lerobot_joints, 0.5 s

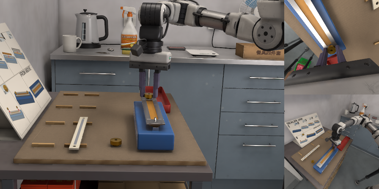R joints 29 97 -87 123 -82 89 3, 579 220 92, 0 0 -100, 100 1 0, 27. Torso joints 649. Base. Camera 316 1295 349, 25 -94 -23, -96 -26 4
{"j1.pos": 29.0, "j2.pos": 97.4, "j3.pos": -86.6, "j4.pos": 122.7, "j5.pos": -81.8, "j6.pos": 88.6, "j7.pos": 3.3, "grip.pos": 24, "t1.pos": 649.1, "forward.pos": 0.0, "left.pos": 0.0, "turn_left.pos": 0.0}

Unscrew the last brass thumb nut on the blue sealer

{"j1.pos": 28.8, "j2.pos": 94.4, "j3.pos": -85.0, "j4.pos": 122.5, "j5.pos": -83.2, "j6.pos": 91.8, "j7.pos": -61.4, "grip.pos": 17, "t1.pos": 647.8, "forward.pos": 0.0, "left.pos": 0.0, "turn_left.pos": 0.0}
